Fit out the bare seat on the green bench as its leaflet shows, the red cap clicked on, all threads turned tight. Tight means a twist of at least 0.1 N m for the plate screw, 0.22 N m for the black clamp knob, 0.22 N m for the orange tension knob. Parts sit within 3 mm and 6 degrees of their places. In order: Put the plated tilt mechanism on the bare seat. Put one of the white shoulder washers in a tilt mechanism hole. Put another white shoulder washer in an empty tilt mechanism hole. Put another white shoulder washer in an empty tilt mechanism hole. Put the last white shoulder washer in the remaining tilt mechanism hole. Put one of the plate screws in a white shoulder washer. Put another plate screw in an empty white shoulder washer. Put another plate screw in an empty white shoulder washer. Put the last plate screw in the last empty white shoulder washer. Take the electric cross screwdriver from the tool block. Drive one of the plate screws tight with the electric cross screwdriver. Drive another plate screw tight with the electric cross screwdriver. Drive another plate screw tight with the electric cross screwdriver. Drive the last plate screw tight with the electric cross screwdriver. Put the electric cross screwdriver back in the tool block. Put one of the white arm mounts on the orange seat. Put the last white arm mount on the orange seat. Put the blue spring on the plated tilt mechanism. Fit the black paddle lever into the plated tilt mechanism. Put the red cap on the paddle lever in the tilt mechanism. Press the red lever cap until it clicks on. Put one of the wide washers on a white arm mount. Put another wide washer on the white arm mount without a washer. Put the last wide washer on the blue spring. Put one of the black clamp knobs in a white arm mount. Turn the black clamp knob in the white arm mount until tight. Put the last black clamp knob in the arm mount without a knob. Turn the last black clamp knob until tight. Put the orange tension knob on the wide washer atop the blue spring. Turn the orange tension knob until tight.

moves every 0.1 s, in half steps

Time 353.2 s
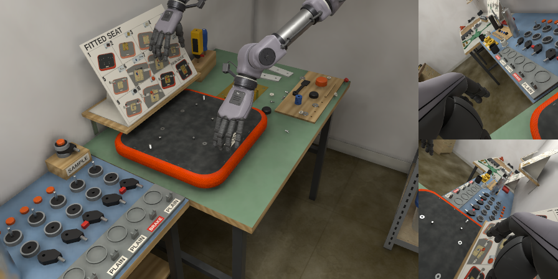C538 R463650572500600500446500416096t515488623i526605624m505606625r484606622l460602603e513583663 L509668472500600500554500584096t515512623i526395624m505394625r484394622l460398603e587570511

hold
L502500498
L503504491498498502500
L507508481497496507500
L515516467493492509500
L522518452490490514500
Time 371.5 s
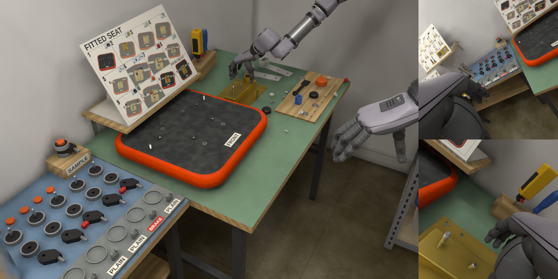C538 R528707618500600500417500555075t515502624i525591626m505592625r485592622l463592608e617614617 L573622394498600491597500474096t515512623i526395624m505394625r484394622l460398603e663613413

R500540500
R500532500
R502528500
R500526500
R500526502
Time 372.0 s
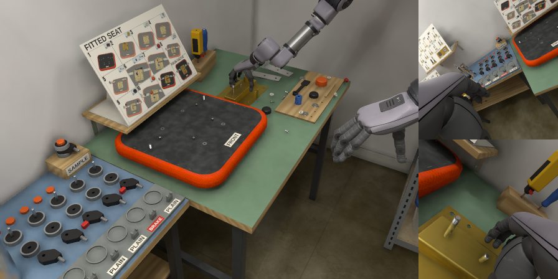C538 R529716618500600500417500555075t515502624i525591626m505592625r485592622l463592608e614619610 L573622394498600492597500474096t515512623i526395624m505394625r484394622l460398603e663613413

R500522500
R500512500
R500504500
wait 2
Rt500503500m500498500r500498500
Rt500506500i500496500m500495500r500495500l501497501
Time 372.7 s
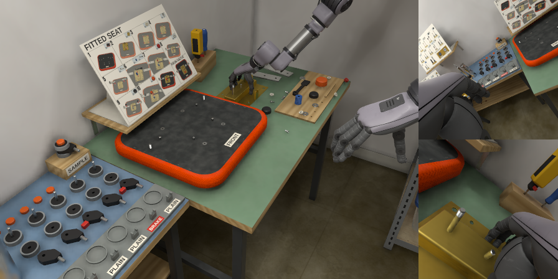C538 R529719618500600500417500555074t515502624i525591626m505592625r485592622l463592608e613620608 L573622394498600492597500474096t515512623i526395624m505394625r484394622l460398603e663613413

Rt500506500
Rt500506500i500496500m500495500r500495500l501496501
Rt500505500i500496500m500495500r500495500l501495500
Rt500505500i500496500m500495500r500495500l501494500
Rt500505500i500496500m500495500r500495500l501495500
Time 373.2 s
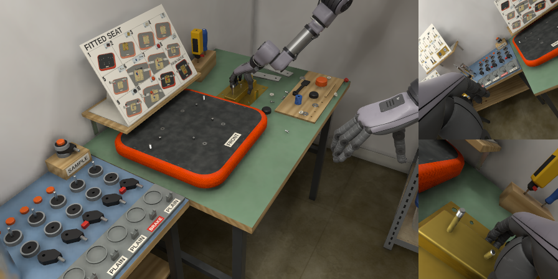C538 R529719618500600500417500555058t515511624i524585626m505584625r486584622l464584609e613620608 L573622394498600492597500474096t515512623i526395624m505394625r484394622l460398603e663613413

Rt500504500i500496500m500495500r500495500l501495500
Rt500504500i500496500m500495500r500495500l501495500
Rt500499500i500495500m500495500r500495500l501495500
Ri500495500m500500499r500500499l501495500
Ri500495500m500501500r500501500l500499500
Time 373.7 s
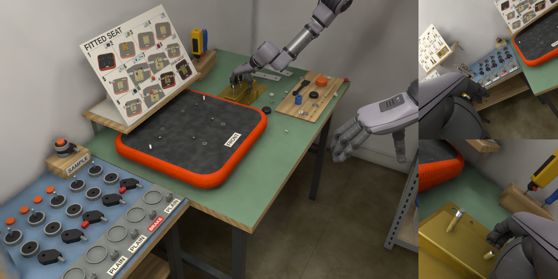C538 R528719618500600500417500555052t515511624i523579626m505579625r486578622l466577609e613620608 L572622394498600492597500474096t515512623i526395624m505394625r484394622l460398603e663613413

Rt500502500i500499500m500499500r500499500
Rt501517498i499493498m500494499l500499500
Rt502532494i499485497m500490498r500496500l500498500
Rt503541488i498479495m500488497r500494499l500497500
Rt503539489l500496500
Rt503540488i498478495m500487497l500496500
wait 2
Rl500496500
R500498500
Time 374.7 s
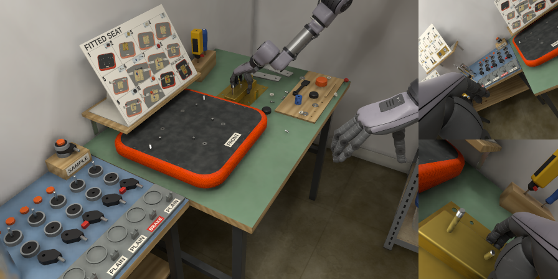C538 R528719618500600500416500555048t515515624i523577625m505578625r486578622l466577609e613620608 L572622394498600492597500474096t515512623i526395624m505394625r484394622l460398603e663613413

R500486500
R500470500
R496442501
R494420501
R497398492500496500500
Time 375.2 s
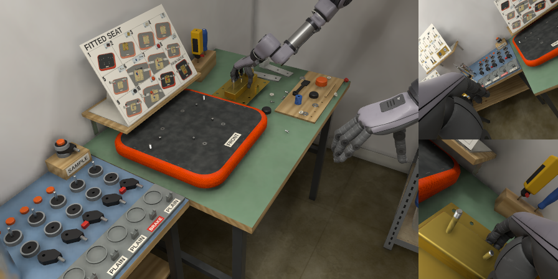C538 R529709618500600500417500555048t515514625i523577625m505577625r487577621l466576609e616615615 L573622394498600492597500474096t515512623i526395624m505394625r484394622l460398603e663613413

R500398478498490500500
R500428451498478500500
R500462429500468500500
R496480419498462500500
R493484422498460500500
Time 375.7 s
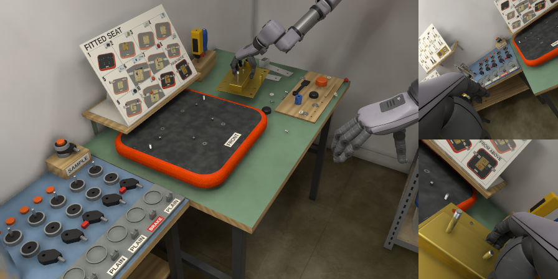C538 R529694604500600500406500535048t515514625i523577625m505577625r487577621l466576609e621610621 L573622394498600491597500474096t515512623i526395624m505394625r484394622l460398603e663613413

R486486429500462500500
R484488430498462500500
R480490430498462500500
R476488433498462500500t504541487r500495499l500496500
R469488436498462500500
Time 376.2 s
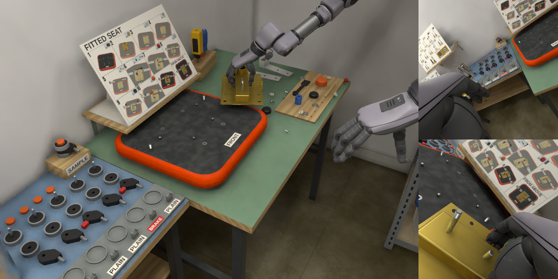C538 R525693585500600501400500501048t515514625i523577625m505577625r487577621l466576609e621617612 L573622394498600491597500474096t515512623i526395624m505394625r484394622l460398603e663613413

R465490439498462500500
R462490444498462500500
R458490444498462500500
R452490447500462500500t502541487l499497500
R449492450500460500500l499497500
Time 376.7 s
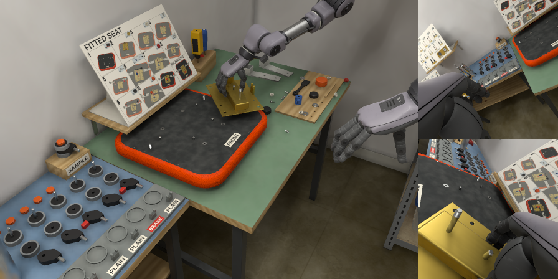C538 R515693569500600500406500466048t516514625i523577625m505577625r487577621l466575609e611623604 L573622394498600491597500474096t515512623i526395624m505394625r484394622l460398603e663613413

R445492453498462500500l499497500
R442494457498462500500l499497500
R436494460500462500500l499497500
R430494461500462500500l499497500
R427494464500464500500l499496500
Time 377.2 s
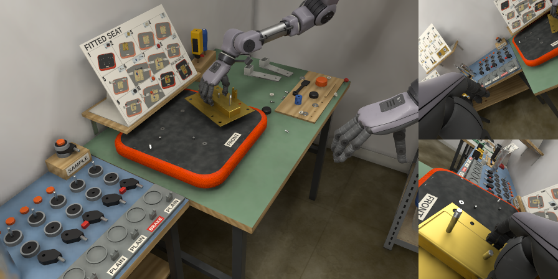C538 R499693558500600500424500435048t516514625i523577625m505577625r487577621l466575609e592625595 L573622394498600491597500474096t515512623i526395624m505394625r484394622l460398603e663613413

R425496468500464500500t501541487l499496500
R428498472500466500500l499496500
R435500479498470500500l499496500
R453500484498478500500l499496500
R470498493500488500500l499496500
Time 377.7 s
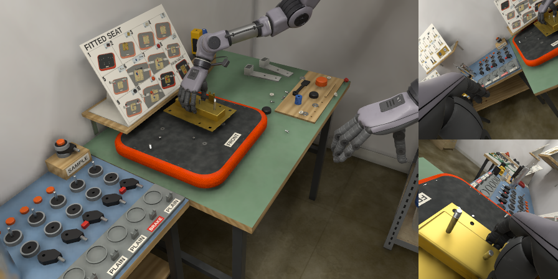C538 R482695551500600500446500416048t516514625i523577625m505577625r487577621l466575609e569621583 L573622394498600491597500474096t515512623i526395624m505394625r484394622l460398603e663613413

R483498497500494500500l499496501
R489496498l499496501
Rl499497500
Rl499498500
Rl499498500
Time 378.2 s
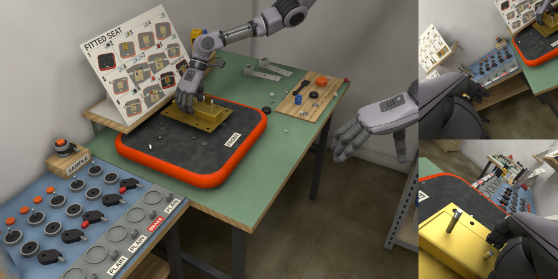C538 R480696550500600500448500414048t516514625i523577625m505577625r487577621l466576609e566620581 L573622394498600492597500474096t515512623i526395624m505394625r484394622l460398603e663613413

Rl499497500
R495494497r500495500l499497500
R491498483502498498500l499497500
R484502468501496496500l499497500
R478502455l499497500
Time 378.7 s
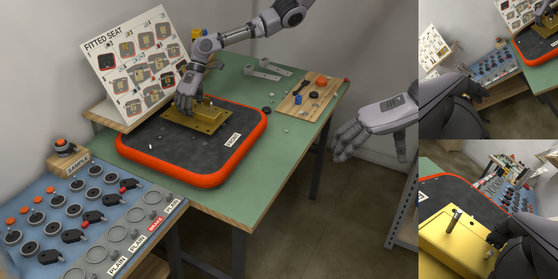C538 R479697547501600500449501414048t515514625i523577625m505577625r487577622l466576609e563619576 L573622394498600492597500474096t515512623i526395624m505394625r484394622l460398603e663613413

R478504455501498496500l499497500
R484508466501498496500l499497500
R488510480500498498500l499497500
R495510493l499496500
R498508498l499496500
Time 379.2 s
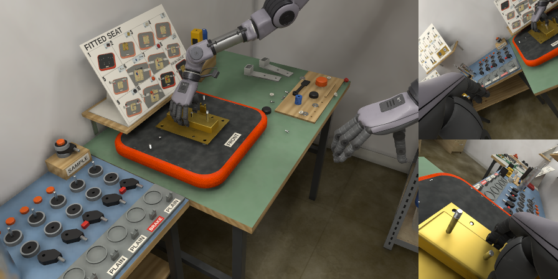C538 R476701539504600500451502413048t515514625i523577625m505577625r487577622l466576609e554614566 L573622394498600491597500474096t515512623i526395624m505394625r484394622l460398603e663613413

R498508498l498496500
R496506501r500494499l498497500
R496500501l498497500
Rl498497500
Rl498497500
Rl498497500
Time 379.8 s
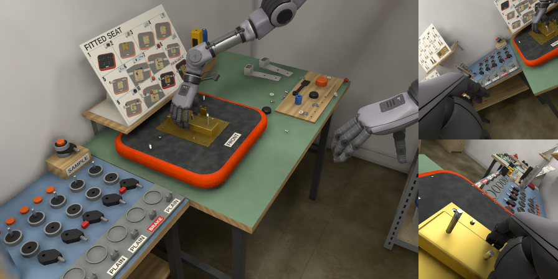C538 R476704539503600500451502413048t515514625i523577625m505577625r487577622l466576609e552612565 L573622394498600492597500474096t515512623i526395624m505394625r484394622l460398603e663613413

R496494501502500498500l498496500
Rl498496500
R502494498l498496500
R509496492t503541487l498496500
R518496487l498496500
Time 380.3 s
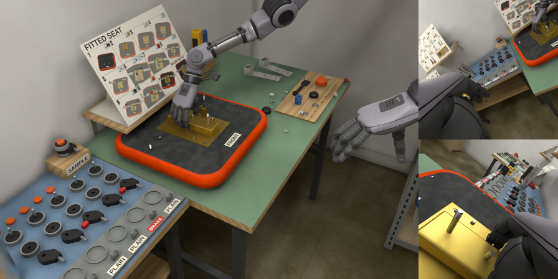C538 R477703539503600501450503413048t515514625i523577625m505577625r487577622l466576609e554614565 L572622394498600492597500474096t515512623i526395624m505394625r484394622l460398603e663613413

R527498479l498496500
R529500479i499479496l498496500
R518500487l498496500
Rl498496500
Ri499479495l498496500
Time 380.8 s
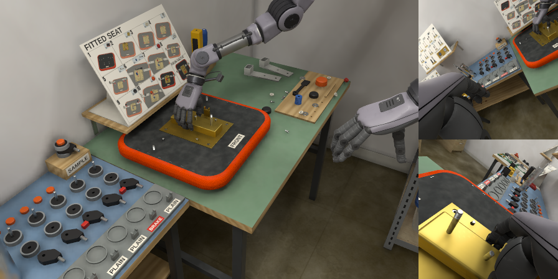C538 R480703537504600501450503413048t515514625i523577626m505577625r487577622l466576609e559617566 L572622394498600492597500474096t515512623i526395624m505394625r484394622l460398603e663613413

Ri499479495l498496500
Ri499479495l498496500
Rt504541487i499479495l497496500
R503504495t502522496i499489498m500494499r500497500l499498500
Rt499500500i500499500m500499500r500499500l500499500
Rt499500500i500501500m500501500r500501500l500501500
R506502497t500501500r500502500l500502500
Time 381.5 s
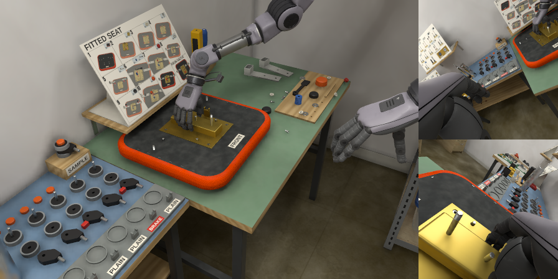C538 R480704536504600501451503413052t514510625i523577626m505577625r487577622l466576609e558617566 L573622394498600492597500474096t515512623i526395624m505394625r484394622l460398603e663613413

Rt501501500i500502500m500502500r500502500
Ri500502500m500502500r500502500l500502500
Rt501497499i500505500m500505500r500505500l499505500
Rt501495499i501507500m500508500r499508500l498508500
Rt501493500i501509500m500510500r499510500l498509500
Rt500494500i501508500m500509500r499509500l498507500
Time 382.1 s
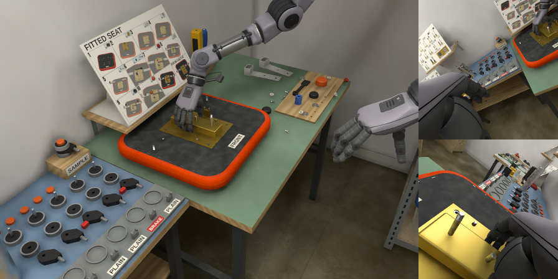C538 R480704536504600501451503413065t515506624i524586626m505586625r486586622l464585609e558617565 L573622394498600492597500474096t515512623i526395624m505394625r484394622l460398603e663613413

Rt500497500i500504500m500505500r500505500
Rm500501500r500501500
R500488500t500501500m500499500l500501500
R500466500l500500501
R500454502498500502500l500501500
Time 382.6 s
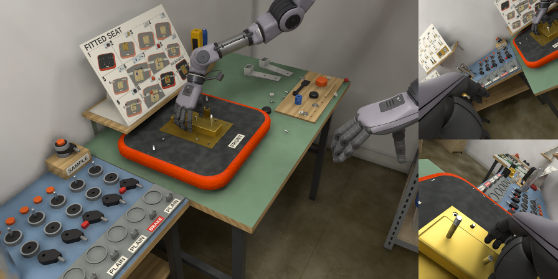C538 R480701536504600501451503413071t515504624i524590626m505590625r485590622l463590609e560618567 L572622394498600492597500474096t515512623i526395624m505394625r484394622l460398603e663613413

R500452502495500505500l500500501
R500464502
hold
Rl500499500
Rl500499501
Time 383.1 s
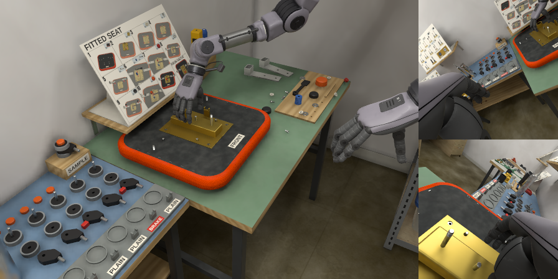C538 R480694536502600499451500413071t515504624i524590626m505590625r485590622l463589609e564620572 L573622394498600492597500474096t515512623i526395624m505394625r484394622l460398603e663613413

Rl500499501
Ri500501500m500499500l500499501
Rt500496501i501504501m500487497r501493499l501497501
Rt500491500i501510500m500466482r502475491l504481501
Rt500487499i501512499m500460463r503456470l509456487
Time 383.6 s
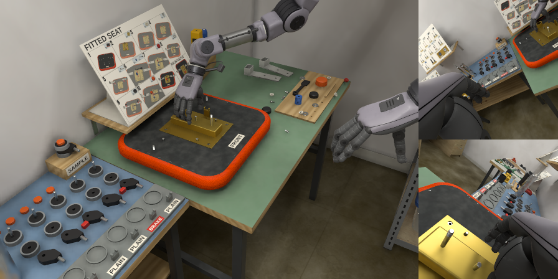C538 R480694536502600499451500413070t515500625i525595626m505574620r486580620l465582611e564620572 L573622394498600492597500474096t515512623i526395624m505394625r484394622l460398603e663613413

Rt500488498i501510498m500469459r503461453l509453463
Rm500487472r501478456l505472454
Rm500496488r500494475l501494467
Rm500499494l499502484
Rm500500495r500500497
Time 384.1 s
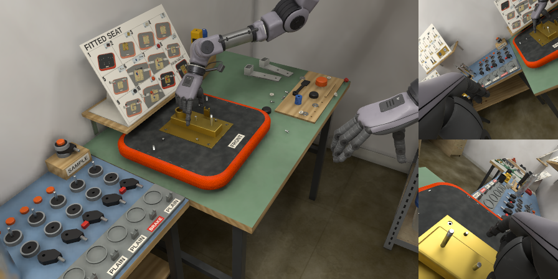C538 R480694536502600499451500413071t515488623i526605624m505543578r489540567l473537563e564620572 L573622394498600492597500474096t515512623i526395624m505394625r484394622l460398603e663613413

Rr500500499l500500497
hold
R502498502t500507502i499494502
R515492516498496500500t500511501i499490501
R532490535498490500500t500513501i499488501
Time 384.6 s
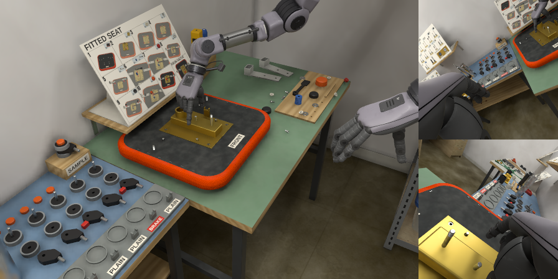C538 R481693537502600498452499412063t515493624i525599626m505544574r489540566l473537560e566621574 L572622394498600492597500474096t515512623i526395624m505394625r484394622l460398603e663613413

R554496556500482500500t500512498i499489499
R572504563500478500500t500511493i499490494
R585510567498476500500t500511488i499490489
R590514564498476500500t500510486i499491486
R593516557498478500500t500510491i499491490
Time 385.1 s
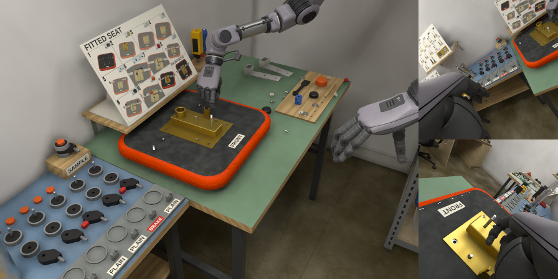C538 R501694553501600498470499405034t515513613i524580615m505544574r489540566l473537560e580622594 L573622394498600492597500474096t515512623i526395624m505394625r484394622l460398603e663613413

R596518550498478500500t500510496i499491495
R597518544498478500500t500510499i499490499
R601518541498478498500t501503499i500496499r500500499
R603520535500480498500t501509497i499491496m500500497r500500497l500500498
R605520531500480500500t500499500i500498500m500499500r500499500l500501500
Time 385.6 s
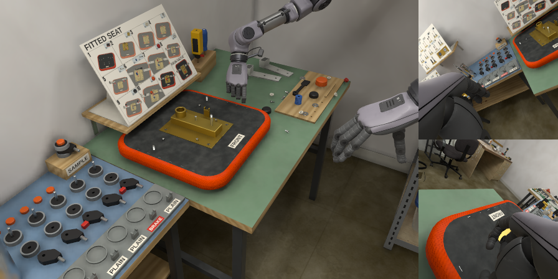C538 R527698565501600498489498401016t516525608i523568609m505544574r489540565l473537559e597617612 L572622394498600492597500474096t515512623i526395624m505394625r484394622l460398603e663613413

R608520526498480498500t500500501i500499501m500500501r500500501
R604520525498482498500t500497501i500499501m500500501r500500501l500500501
R603520521498482500500t500508497i499491496m500501498r500501498l500500498
R608520516500482500500t500500499i500500499m500501500r500500501l500499500
R608520512500482498500t499500500i500504501m500500501r500500501
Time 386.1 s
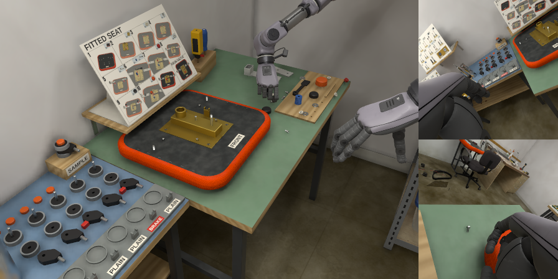C538 R556704571501600497506497400009t516529607i522561607m505544573r489540565l473538558e613611621 L573622394498600492597500474096t515512623i526395624m505394625r484394622l460398603e663613413

R605522510498482498500t500497502l500500501
R595522508498486500500
R582520504500488500500
R555516503500492500500
R529512501500496498500
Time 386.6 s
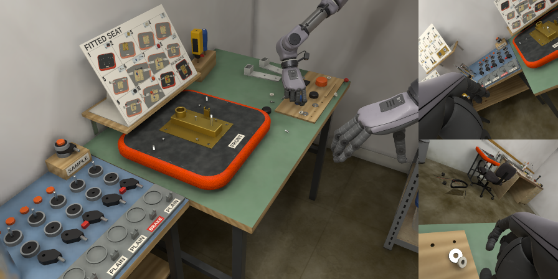C538 R579709572501600496519496402014t516526609i523567609m505544574r489540566l473538559e627609620 L573622394498600492597500474096t515512623i526395624m505394625r484394622l460398603e663613413

R514508502
R510504498500498500500
hold
hold
hold
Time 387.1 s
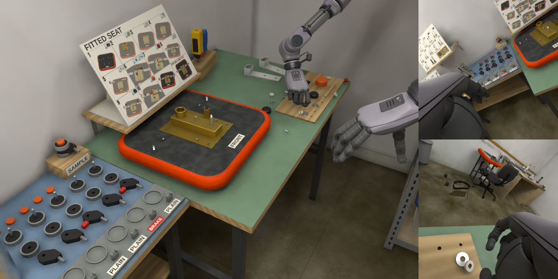C538 R581710572501600496520496402014t516526609i523567609m505544574r489540566l473538559e629609619 L573622394498600492597500474096t515512623i526395624m505394625r484394622l460398603e663613413

R496502501501506496500
R494502501505514491500
R492502501507522484500
R492502499507528481500
R490502502507530481500
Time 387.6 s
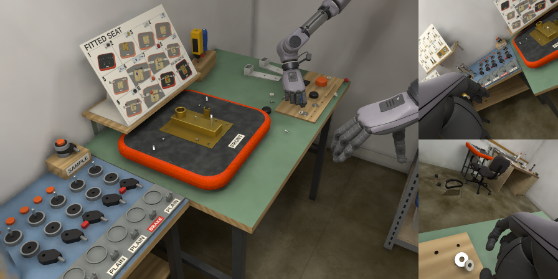C538 R580711572512599499505499400014t516526609i523567609m505544574r489540566l473538559e627610619 L573622394498600492597500474096t515512623i526395624m505394625r484394622l460398603e663613413

R488502502507530481500
R488502502504530479500
R490504502502530479500
R492504501501528482500
R492504501502524486500
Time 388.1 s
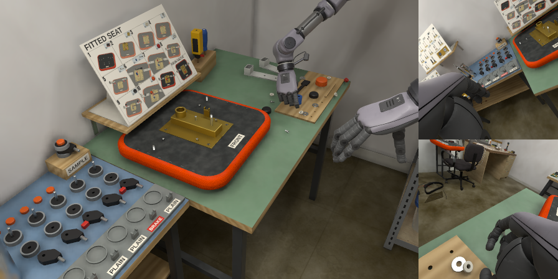C538 R578711573530595497478504403014t516526609i523567609m505544574r489540566l473538559e624612619 L573622394498600492597500474096t515512623i526395624m505394625r484394622l460398603e663613413

R494504501500516490500
R496506501501510494500
R498504500501506496500
R500502500
hold
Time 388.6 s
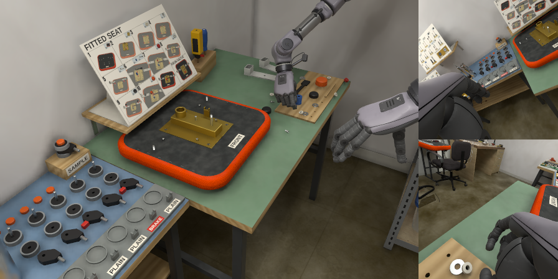C538 R578712573535593495469506405014t516526609i523567609m505544574r489540566l473538559e622612618 L573622394498600492597500474096t515512623i526395624m505394625r484394622l460398603e663613413

hold
hold
R514516498498500502500
R526532496499500506500
R531540493499502506500
R528540495499500506500
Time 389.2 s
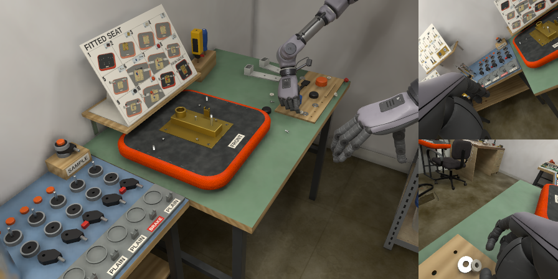C538 R582718572532594494468505405014t516526609i523567609m505544574r489540566l473538559e625614614 L573622394498600492597500474096t515512623i526395624m505394625r484394622l460398603e663613413

R516534497501500504500
R506524499
R502514500500500502500
R502506500
Ri500500501
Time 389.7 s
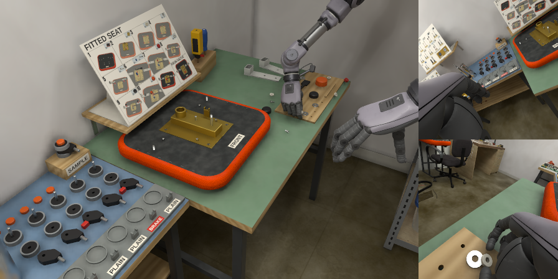C538 R584723572530595494468504405014t517526608i523567609m505544574r489540566l473538559e626616611 L572622394498600492597500474096t515512623i526395624m505394625r484394622l460398603e663613413

Rt498499501
Rt499502501i500499501
Rt499505501i500496501
hold
Rt499503501i500496501
Ri500496501
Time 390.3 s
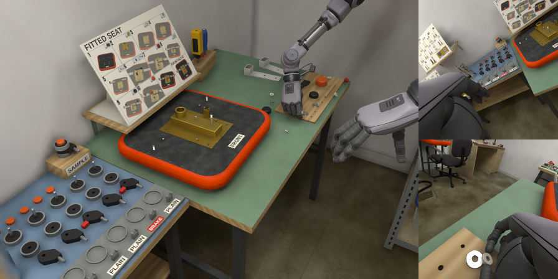C538 R584723572530595494468504405009t516529608i522563609m505544574r489540566l473538559e626616611 L572622394498600492597500474096t515512623i526395624m505394625r484394622l460398603e663613413

Ri500496501
Rt499502501i500496501
Rt499501500i500500501
Rt499499500i500500499m500500499r500500499
Rr500500498l500500499
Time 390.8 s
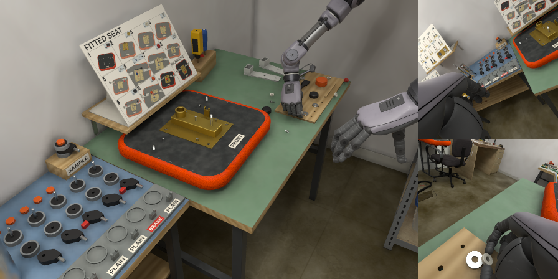C538 R584723571530595494468504405007t516530607i522560609m505544574r489540566l473538559e626616611 L572622394498600492597500474096t515512623i526395624m505394625r484394622l460398603e663613413

Rm500500498
Rt499500501i500499501
hold
R502502502
R502496502
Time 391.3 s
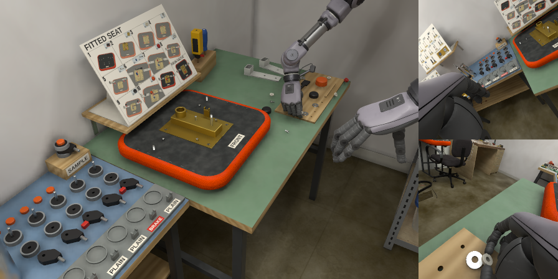C538 R584723571530595494468504405007t516529607i522559609m505544572r489540564l473538558e626616611 L572622394498600492597500474096t515512623i526395624m505394625r484394622l460398603e663613413

R502486502
R498472500500502500500t500502500i500499500l500500499
R490460500500506500500
R478444500500518502500i500498500
R465428498501528506500
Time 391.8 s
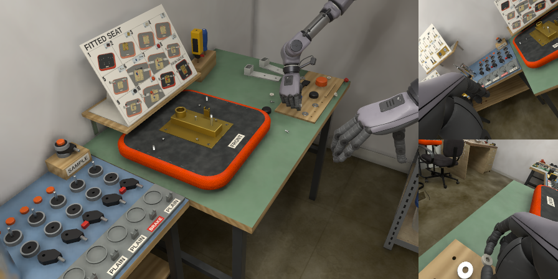C538 R580712571528596492459504409006t515530608i522559610m505544572r489540564l473538558e629611617 L572622394498600492597500474096t515512623i526395624m505394625r484394622l460398603e663613413

R459422499501532508500i500498499
R457424497501534508500
R455426496501536508500t501501500
R457430495503538508500
R454432494503538508500
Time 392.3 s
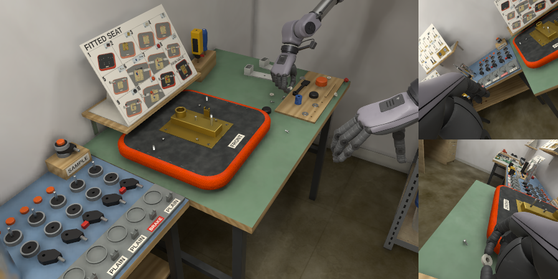C538 R568692571518597487432503427006t516530608i522559610m505544572r489540564l473538558e633599628 L572622394498600492597500474096t515512623i526395624m505394625r484394622l460398603e663613413

R456436493503536508500
R457440495503534508500
R463450496503530508500
R471468497503522506500
R479482498503516504500
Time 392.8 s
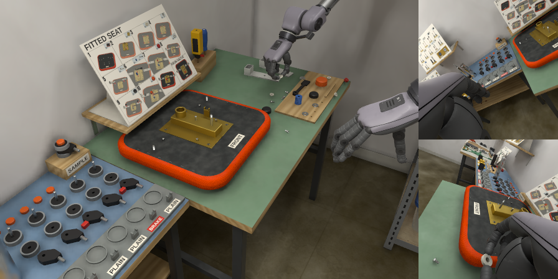C538 R559679569510599486416501446006t516530608i522559610m505544572r489540564l473538558e636596629 L573622394498600492597500474096t515512623i526395624m505394625r484394622l460398603e663613413

R490494500502510502500
hold
hold
R498500500
B501500499
B507503495
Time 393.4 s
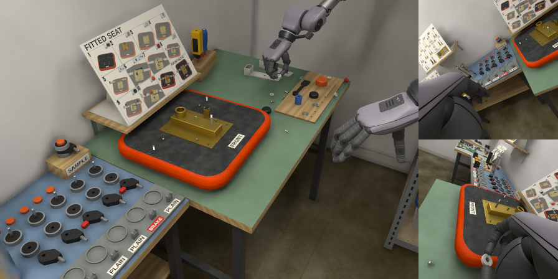C538 R558679569509599486414501449006t516530608i522559610m505544572r489540564l473538558e636597628 L572622394498600492597500474096t515512623i526395624m505394625r484394622l460398603e663613413

R500500500 B518508486
B532513476
B544517467
B552520461
B556522458
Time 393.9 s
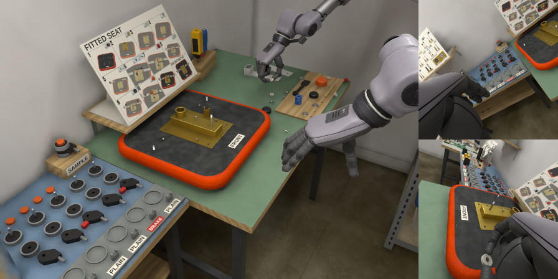C538 R548679562507599485409500459006t516530608i522559610m505544572r489540564l473538558e634597614 L544622386497600492593500464096t515512623i526395624m505394625r484394622l460398603e640613397

B557522458
B555521459
B548518464
B539515470
B526510480
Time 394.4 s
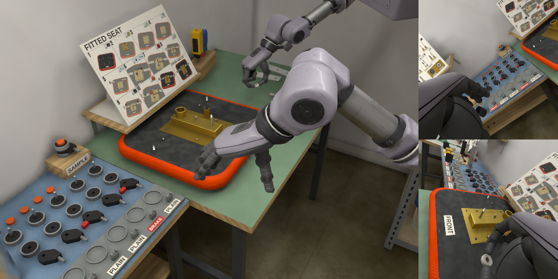C538 R535679553505599484404500471006t516530608i522559610m505544572r489540564l473538558e627597593 L507622380496600492588500452096t515512623i526395624m505394625r484394622l460398603e602613378

B514506489
hold
hold
hold
hold
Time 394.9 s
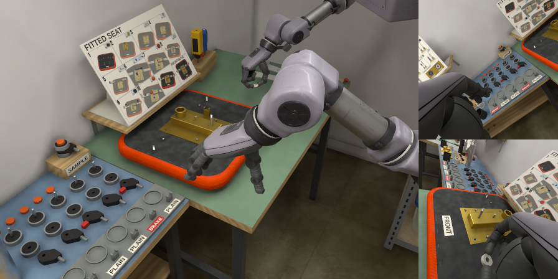C538 R535679553505599485404501473006t516530608i522559610m505544572r489540564l473538558e626597590 L505622380496600492587500451096t515512623i526395624m505394625r484394622l460398603e597613375

hold
hold
R498500500500502500500
R486502502500508500500
R473506507502516502500
R459508509502528502500
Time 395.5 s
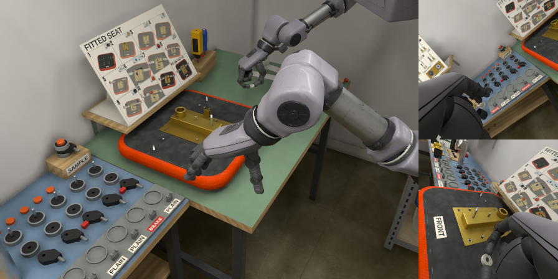C538 R530680554503599485402500481006t516530608i522559610m505544572r489540564l473538558e625600588 L504622380496600492587500451096t515512623i526395624m505394625r484394622l460398603e597613375

R451510511502534502500
R445512512504536501500
R443512512504538501500
R445512510504538501500
R445512510504540501500
